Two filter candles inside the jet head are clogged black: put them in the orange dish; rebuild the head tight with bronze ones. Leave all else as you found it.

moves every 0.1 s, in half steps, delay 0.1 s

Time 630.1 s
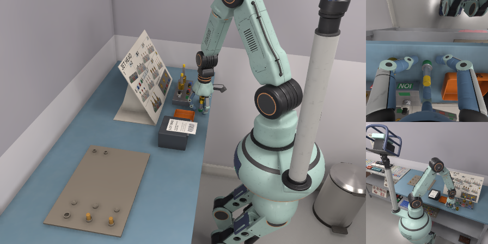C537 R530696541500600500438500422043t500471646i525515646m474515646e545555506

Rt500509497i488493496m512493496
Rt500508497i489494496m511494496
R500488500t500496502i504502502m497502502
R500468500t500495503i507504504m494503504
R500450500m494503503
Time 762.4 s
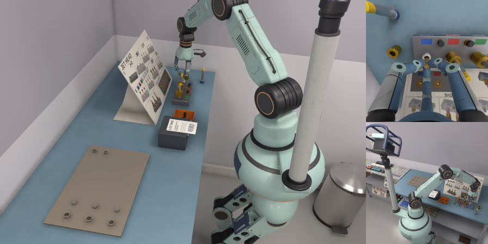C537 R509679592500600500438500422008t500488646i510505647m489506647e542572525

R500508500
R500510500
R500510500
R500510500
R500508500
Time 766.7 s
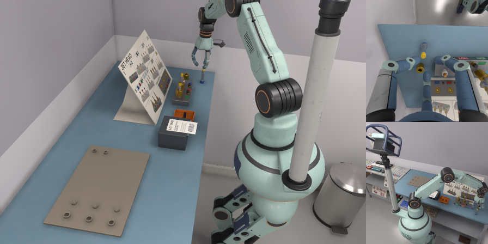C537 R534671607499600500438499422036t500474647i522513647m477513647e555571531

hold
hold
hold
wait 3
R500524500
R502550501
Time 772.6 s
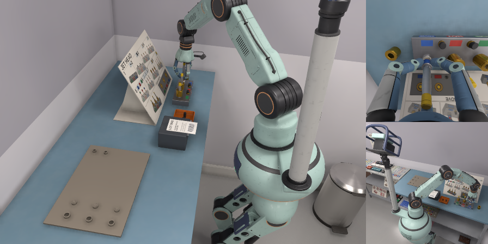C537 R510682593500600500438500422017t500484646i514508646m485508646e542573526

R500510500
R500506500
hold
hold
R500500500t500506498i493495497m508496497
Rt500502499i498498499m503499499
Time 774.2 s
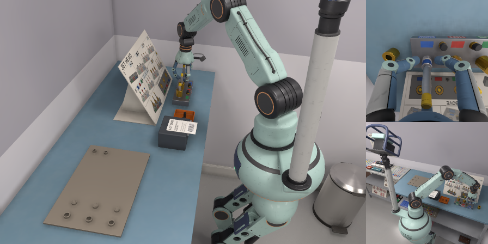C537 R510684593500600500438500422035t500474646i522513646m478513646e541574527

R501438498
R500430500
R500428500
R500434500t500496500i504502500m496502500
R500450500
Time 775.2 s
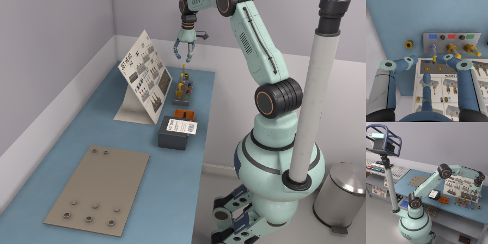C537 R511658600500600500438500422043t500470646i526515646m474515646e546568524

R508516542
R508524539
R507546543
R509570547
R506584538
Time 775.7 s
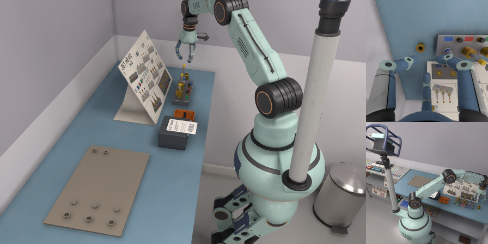C537 R513667612500600500438500422044t500470646i526515646m474515646e546579534

R503588524
R502570511
R501548503
R500524500
hold
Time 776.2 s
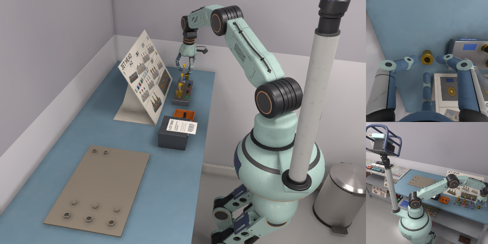C537 R514685616500600500438500422044t500470646i526515646m474515646e545592541

hold
hold
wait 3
R500516500
R498532499
R498534499
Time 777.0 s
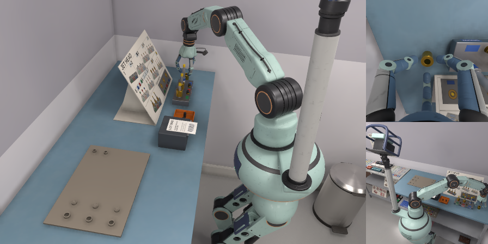C537 R514687616500600500438500422044t500470646i526515646m474515646e544593541

R500524500
R501512498
hold
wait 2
Rt500504500i496498500m504498500
hold
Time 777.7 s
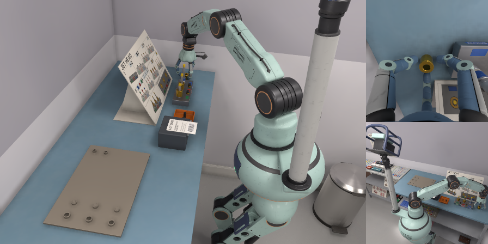C537 R514692616500600500438500422044t500470646i526515646m474515646e544595542

Rt500504500i496498500
Rt500504500i496498500m504498500
Rt500504500i496498500m504498500
Rt500504500i496498500m504498500
Rt500504500i496497500m504498500
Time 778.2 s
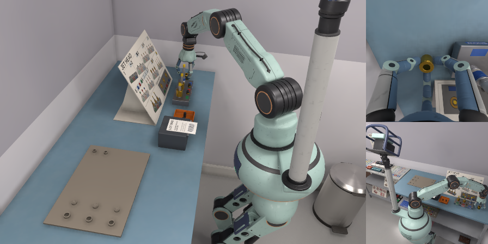C537 R514692616500600500438500422031t500477646i521512646m479512646e544595542

Rt500499500i496497500m504498500
Rt500501500i500499500m500499500
Rt500505498i494497497m506496497
Rt500511496i488494494m512493494
Rt500514494i484491491m517491491
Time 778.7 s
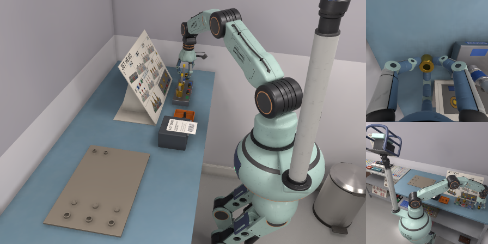C537 R514692616500600500438500422027t500478647i518510647m481511647e544595542

Ri485491492
R500488500
R500466500t500510496i488493494m513492494
R500440500t500508497i490494496m510493495
R500418500
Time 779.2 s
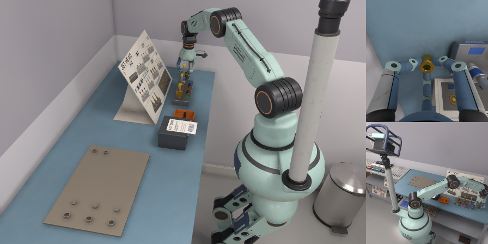C537 R514690616500600500438500422024t500480646i517510646m482511646e544593541

R499404497t500510496i489493494m512493494
R498400492t500511495i487492493m514492493
R494408472t500512494i485491492m515491492
R490420450
R486442431
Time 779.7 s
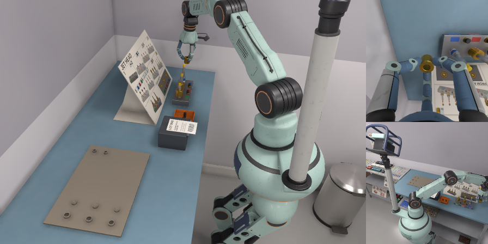C537 R514664614500600500438500422024t500480646i517510646m482510646e546581535

R483470417t500512495
R483490421
R488502442
R492504466
hold
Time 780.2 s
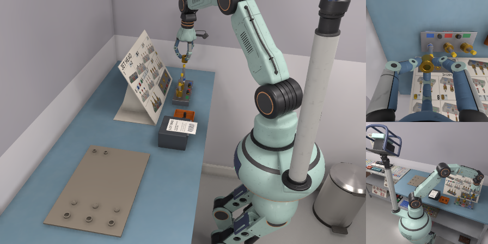C537 R510657594500600501438500422024t500480646i517510646m482510646e546565520

hold
R500500500
hold
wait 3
R502502501
R503506499500498500500
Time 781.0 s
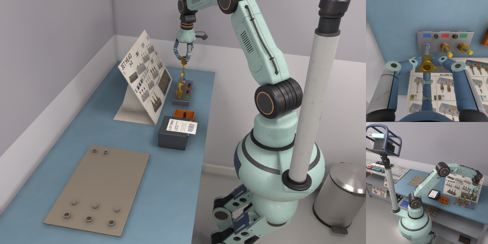C537 R509657593500600500438500422024t500480646i517510646m482510646e546564520

R501510498500484500500
R500514500500468500500
R500524500500464500500
R500536500500462500500
R500544500500462500500
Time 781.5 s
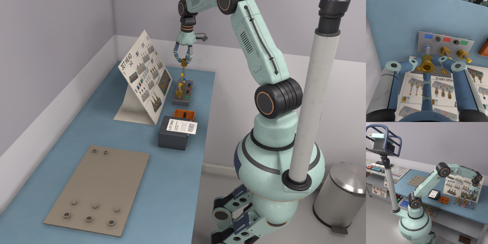C537 R510661593500600500454500411024t500480646i517510646m482510646e545565521

R500548500501462498500
R498550499503462499500
R498546499502464501500
R500538500500464500500
R502528501500462500500
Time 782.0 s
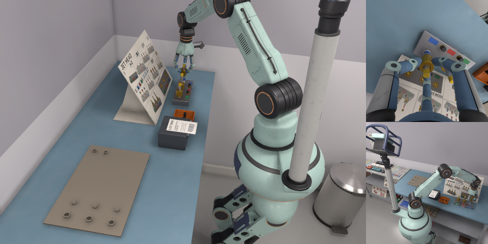C537 R509674592500600500489500401024t500480646i517510646m482510646e543570524

R500522500500462500500
R500520500500466500500
R500520500502478501500
R500518500
R500510500500500500500
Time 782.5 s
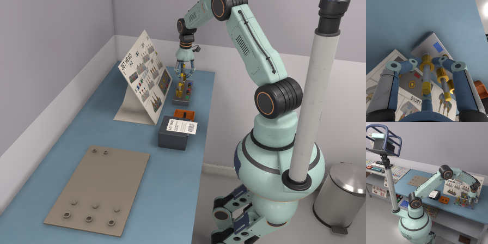C537 R509680593500600500519500402024t500480646i517510646m482510646e542572526

hold
hold
R501500498500550500500
R501502498500600500500t500511495i486493493m514491493
R500502500499614502500
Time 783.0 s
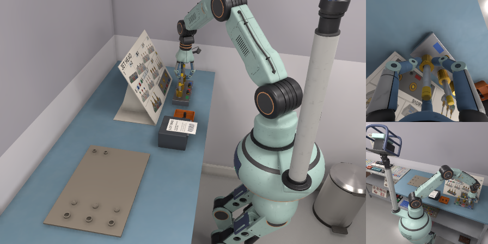C537 R509682593500600500505500400024t500479646i517509646m482510646e542573526

R500500500499618502500i487494493m513492493
R500500500497616501500
R500500500497616501500
R501500498500618500500i488493494
R501500498500618500500t500510496
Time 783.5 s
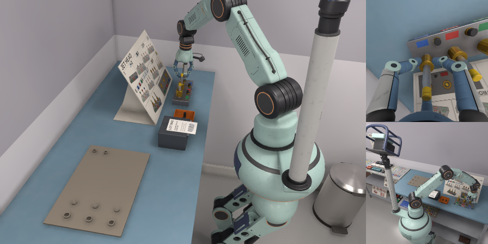C537 R509682593500600500419500441024t500479646i517510646m482510646e542573526

R501500498499618502500m513491493
R500500500499616502500
R501500498499618502500
R501500498499616502500
R501500498497616501500
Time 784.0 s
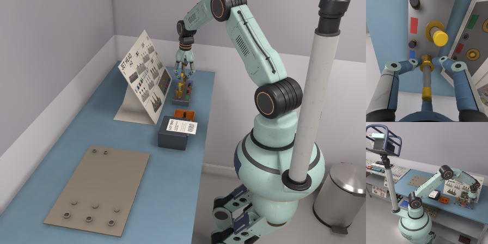C537 R509682593500600501418500557025t500480646i517510646m482511646e542573526

R501500498497618501500
R501500498500616500500
R501500498500618500500
R501500498499616502500
R501500498499616502500
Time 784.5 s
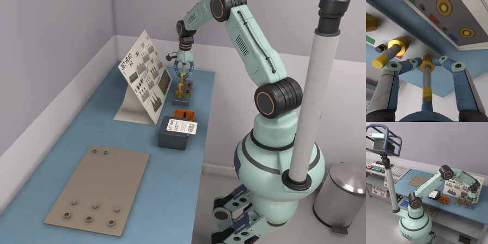C537 R509682593500600500515500599025t500480646i518510646m483511646e542573526

R501500498499618502500
R501500498500618500500
R501500498500616500500i486494494m511490494
R501500498499618502500
R501500498499618502500
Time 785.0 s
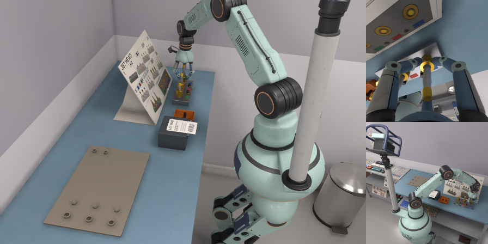C537 R509682593500600500595500530025t500480646i518510646m483511646e542573526

R501502498498618499500t500507497i489495495m508493496
R499502497498616499500t500503499i497498499m503498499
R499500497499602502500t500499500i501501500m499501500
R500500500494520501500t500497500i503502500m497502500
R502502501489430502500t500497500i503503500m496502500
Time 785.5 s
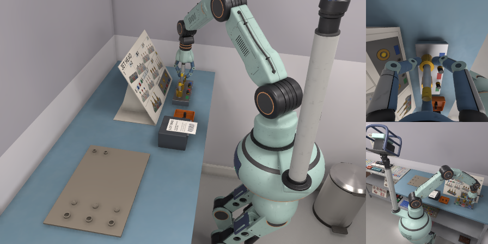C537 R509682593499600500572500431027t500478647i519510646m482511646e542573526

R499502502492390504500
R499500502498384506500
R500500500503382507500t500499500
R500500500503384507500i501501500
R500500500501382506500t500499500m499501500
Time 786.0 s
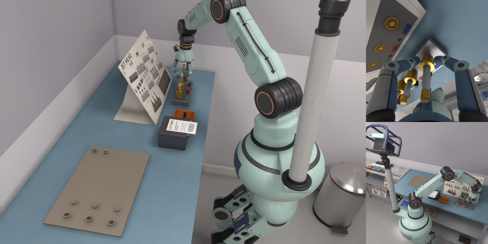C537 R509682593499600494599502514034t500475647i522512646m479513646e542576529

R500500500501384506500
R500500500501384506500
R500500500501386506500
R500500500501384506500
R500500500501384506500
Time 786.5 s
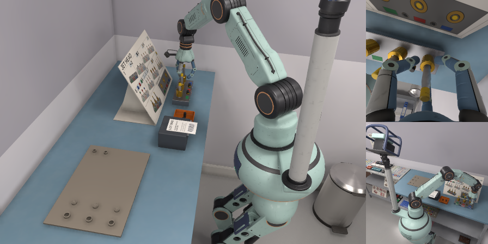C537 R509682593499600494541505591036t500474647i523513646m478513646e542576529

R501500498503384507500t500499500
R500500500503384507500
R500500500501382506500
R500500500501382506500
R500500500501384506500
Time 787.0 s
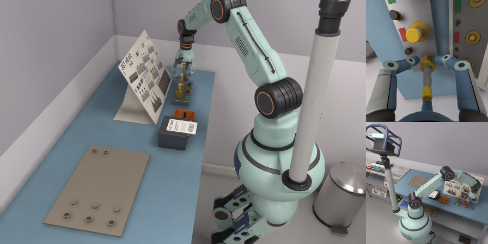C537 R509682593499600495428503569036t500474647i523513646m478514646e542575528

R500500500501384506500
R500500500501384506500
R500500500501382506500
R500500500503384507500
R500500500503384507500
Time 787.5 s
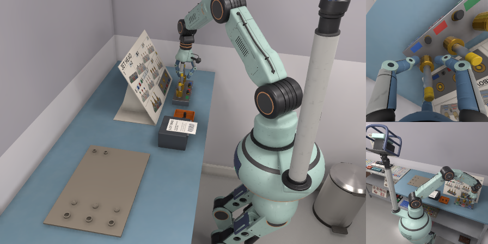C537 R509682593499600494406497465036t500474647i523513646m478514646e542576529

R500500500502384504500
R500500500504384505500t500505500i496498500m503498500
R498500499508384503500
R499500497512392501500t500505500i496498500m503498500
R499500497507432500500i496497500m503498500
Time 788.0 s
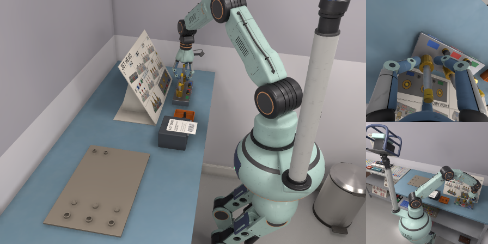C537 R509682593500600497489497401031t500477647i520512646m479512646e542575528

R500498500503476499500t500500499i496497500m503498500
Rt500500499i500499500m503498500
Rt500503499i498498499m501499500
R500500500500510500500t500508498i492495496m506496497
R500500500500550500500t500512496i487493493m511494494
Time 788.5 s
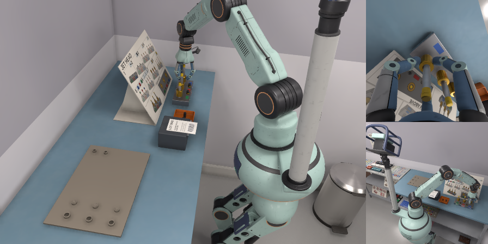C537 R509682592500600500520500402028t500477647i519511647m482511647e542573526

R500500500499594502500m511493494
R501500498499612502500i487493494
R501500498500616500500t500511495i486492493m512492494
R500500500500618500500
R500500500499618502500i487492494
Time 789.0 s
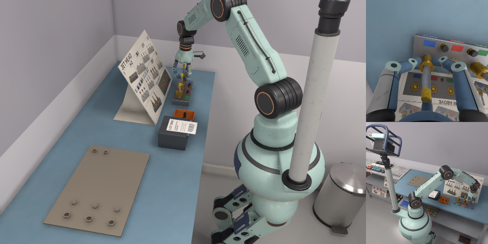C537 R509682592500600500442500418025t500479646i517510646m482510646e542573526

R500500500499616502500
R500500500499618502500
R501500498499618502500
R501500498497618501500
R501500498498618499500
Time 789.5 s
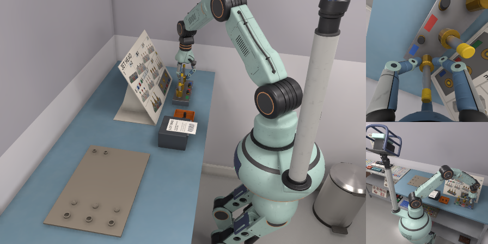C537 R509683593500600501401500516025t500479646i517511646m482511646e542573526

R501500498500616500500
R501500498499614502500
R501500498499616502500
R501500498499618502500t500510497i487490493m513491493
R501500498499616502500
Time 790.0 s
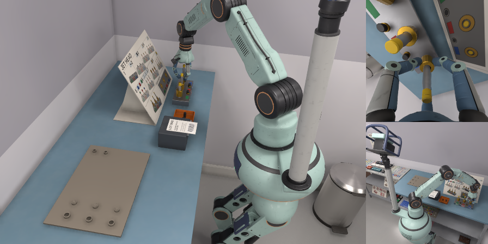C537 R509683593500600500471500596025t500480646i517511647m482511646e541574526

R501500498498616499500
R501500498498616499500
R501500498499616502500
R501500498499618502500
R501500498500616500500i486492492
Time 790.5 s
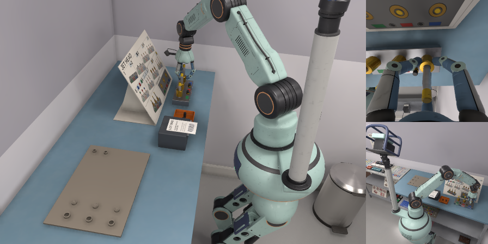C537 R509683593500600500574500568025t500479647i518510647m483511646e542574527

R499500497500616500500
R499500497500616500500
R501500498500616500500t500508497i489494495m509494496
R499500497499616502500t500503499i496498499m503498499
R499500497497600501500t500499500i501501500m499501500
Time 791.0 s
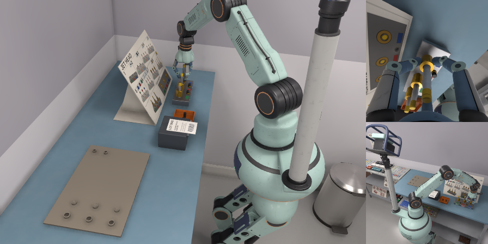C537 R509683593500600500593500464025t500479647i518510646m483511646e542573526

R500500500493518500500t500497500i502502500m497502500
R502500501491430503500t500496500i504503500m495502500
R499500502494392506500m496502500
R500500500499384504500t500497500m498501500
R500500500501384506500t500499499m499500500
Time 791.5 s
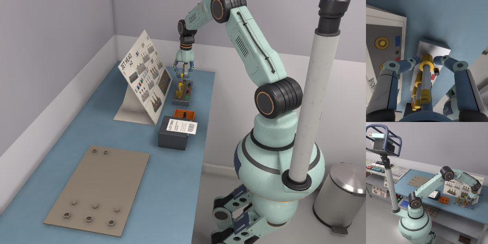C537 R509683593499600495596500470034t500474647i522513647m479513646e542575528

R500500500501384506500m499500500
R500500500501382506500
R500500500501382506500
R500500500501384506500
R500500500503384507500
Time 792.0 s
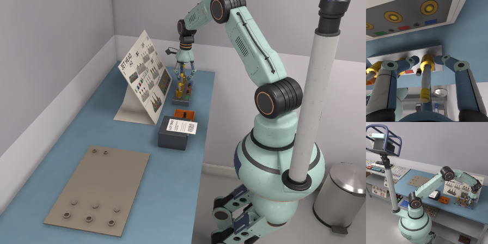C537 R509683592499600494569505573037t500473646i523513647m478513646e542576529

R500500500503384507500
R500500500501384506500
R501502498501384506500
R500500500501382506500
R500500500501384506500
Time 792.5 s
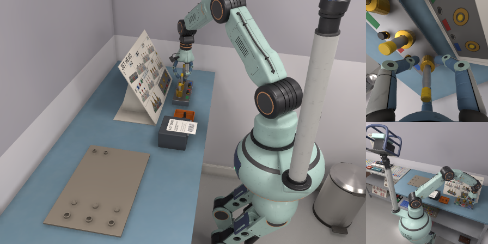C537 R509683592499600494465505593037t500473646i523513647m478513646e542576529

R500500500501384506500
R500500500503384507500
R500500500503382507500
R500500500501384506500
R500500500502384504500
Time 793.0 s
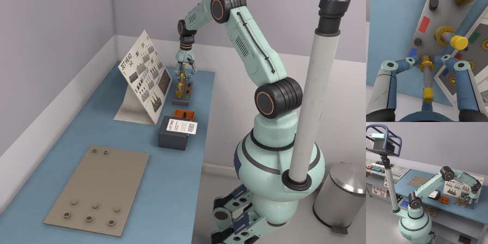C537 R509683592499600495400499510037t500473646i523513647m478513646e542575528

R500500500502382504500
R500500500501384506500
R500500500501384506500
R500500500503384507500t500505500i495497499m503498500
R498500499508384503500
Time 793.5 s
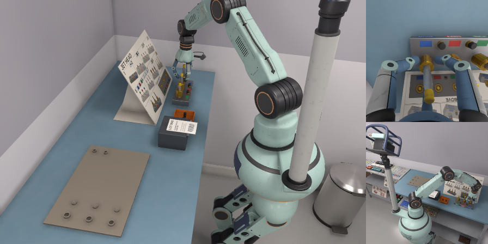C537 R510683593499600494447495415037t500473646i523513647m478513646e542576529

R499500497512390501500
R499500497509432501500t500505500i496498500m503498500
R500498500504476501500t500501500i496498500m503498500
Rt500500499i501500500m503498500
Rt500504498i497498498m502498499
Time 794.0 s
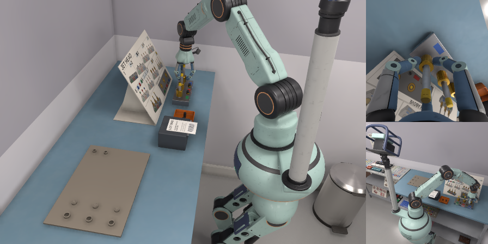C537 R509683592500600500519500402028t500477647i518511647m481511646e542573526

R500500500500510500500t500509497i492495496m507496497
R500500500500550500500t500513496i487492494m511494495
R500500500499594502500t500510497i490494496m508495496
R500500500499612502500i490494495m508493495
R500500500497616501500t500510496i489493495m509492495
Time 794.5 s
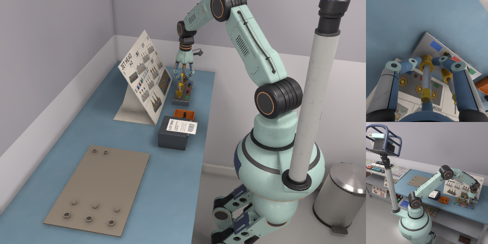C537 R509683593500600500482500402026t500478647i517510646m483512646e542573526

R500500500497616501500t500511496i487492494m511491494
R501500498500618500500t500512495i487492493
R501500498500616500500
R501500498499616502500m512490493
R503500499499616502500
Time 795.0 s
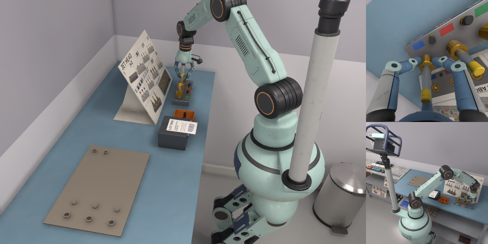C537 R509683592500600501404500472025t500479647i517510646m482512646e541573526

R501500498499616502500
R501500498497618501500
R501500498497616501500
R501500498500616500500
R501500498500618500500
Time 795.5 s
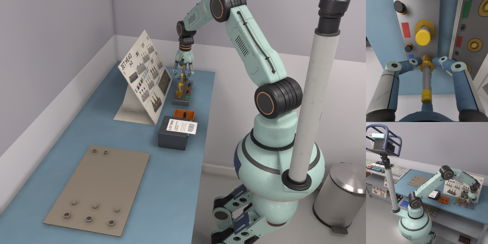C537 R509683593500600500432500574025t500479647i517511646m482512646e541574527

R501500498499618502500
R501500498499618502500
R501500498499616502500
R501500498499616502500
R501500498500618500500
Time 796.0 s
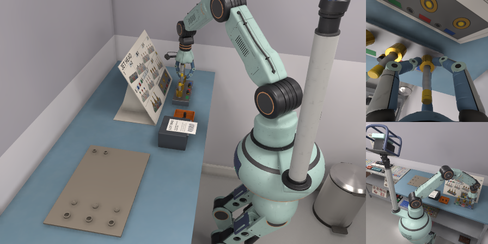C537 R509683593500600500536500593025t500479647i517511646m483512646e541574527

R501500498500618500500
R499500497499616502500
R499500497499616502500
R501500498500618500500
R501500498500616500500t500508497i489495495m508492496
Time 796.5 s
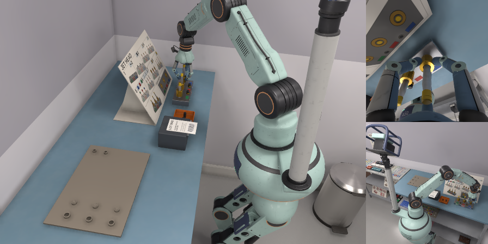C537 R509683593499600500600501508025t500479647i518510646m483512646e542574527

R499500497499618502500t500503499i496498499m503497499
R500500500497602501500t500499500i501501500m499501500
R500500500493518500500t500497500i503502500m497502500
R500500500491430503500t500497500i503503500m496502500
R499500502492392504500i503502500
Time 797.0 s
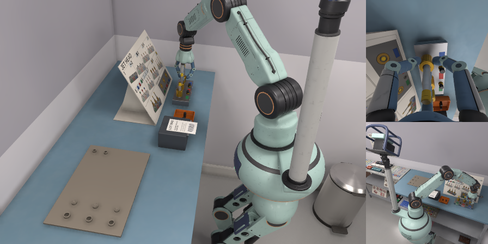C537 R510683592499600498576499435029t500476647i519511647m482513646e542574527

R500500500499382504500m499500500
R500500500501382506500t500499499m499500500
R500500500501382506500m499500500
R500500500501382506500m498500501
R500500500501382506500t500499500
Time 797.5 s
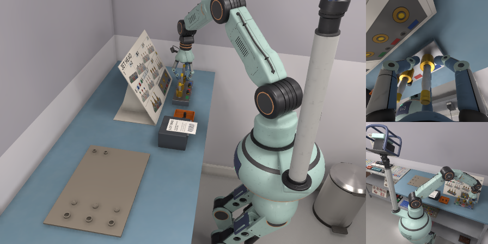C537 R509683593499600494593503536035t500474646i522513647m479514646e542576529

R500500500501382506500
R500500500501384506500
R500500500500384507500
R500500500500384507500
R501502498503384507500
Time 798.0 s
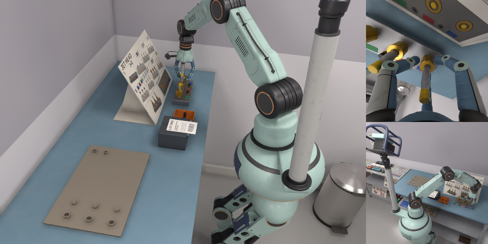C537 R509683593500600494509506599036t500475646i522513647m477514647e542576529

R500498500503382507500
R500500500501384506500
R500500500501384506500
R500500500501384506500
R500500500501386506500
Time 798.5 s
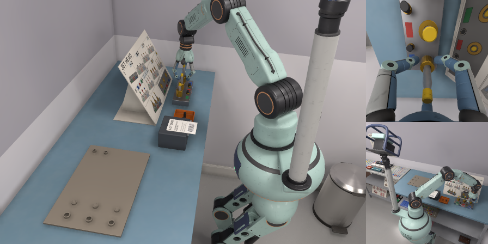C537 R509683593499600494414502551036t500473646i522513647m477514647e542576529

R500500500503384507500
R500500500503382507500
R500500500502384504500
R500500500502386504500
R500500500501384506500
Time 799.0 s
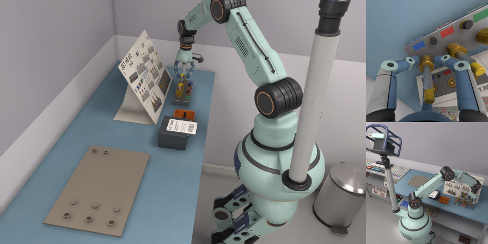C537 R509683593499600495416497446036t500473646i522513647m477514647e542576529

R500500500503384507500t500504500i496498500m505497500
R501500498508382503500
R499500497512392501500t500504500i496498500m505497499
R498500499507434500500t500504500i496497500m501499499
R500500500503478499500t500499500i496497500
